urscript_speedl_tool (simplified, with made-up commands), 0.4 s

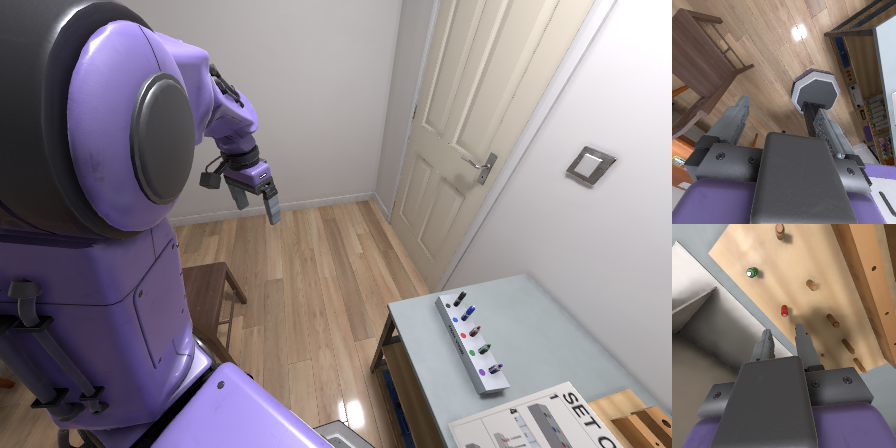R 584 628 -66, -1 100 0, 97 1 -26, 32. L -184 336 412, 0 100 0, 86 0 -51, 94. Base. Camera 759, 0 68 74, 100 0 0

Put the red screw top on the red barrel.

right: speedl(in_tool([-0.001, 0.002, 0.082, -0.01, -0.01, -0.19]), a=5)
right: rq_move(167)
left: speedl(in_tool([0.000, 0.000, 0.000, 0.00, 0.00, 0.00]), a=5)
left: rq_move(0)
set_base([0.000, 0.000, 0.000])
